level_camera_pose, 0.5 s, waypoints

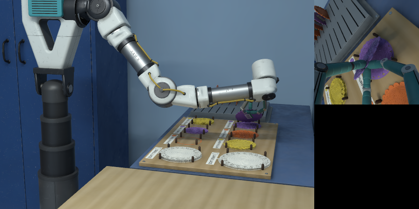R 378 431 1806, 2 66 75, -1 75 -66, 0, tips 0 -7 199, 4 3 199, -4 3 199. Base. Camera 1300, 0 22 98, 100 0 0
R595608702502566575499575434000t500500500i500500500m500500500 B500500500

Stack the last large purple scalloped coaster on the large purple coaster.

R594621702502566575499575434001t500498500i501501500m499501500 B500501500
